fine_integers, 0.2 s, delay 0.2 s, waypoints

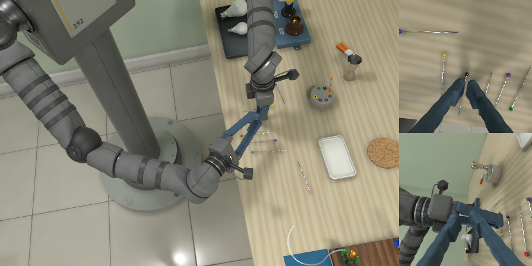R 616 94 127, -6 100 -6, 35 -3 -94, 16. L 586 169 37, 0 0 -100, 75 -66 0, 4. Camera 1006 -392 1129, -41 31 -86, 74 66 -12
61577,9356,12740,-15991,-3370,-2229,1600,58588,16893,3728,28601,12998,-39,400

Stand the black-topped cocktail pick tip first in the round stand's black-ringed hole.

61546,9416,12739,-16023,-3391,-2222,1600,59149,17681,1096,28584,12908,151,700
